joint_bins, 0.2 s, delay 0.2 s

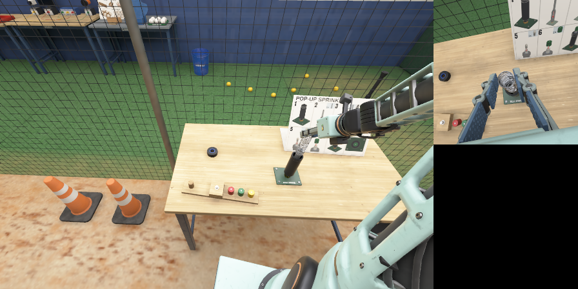R joints 27 14 7 124 65 22 87, 552 -89 300, 60 16 -79, 27 -96 0, 33. Torso joints 441. Base. Camera -2 151 777, 66 14 -74, 21 -98 0

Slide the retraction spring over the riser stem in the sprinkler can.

143 143 145 131 169 118 79 50 128 128 128 128
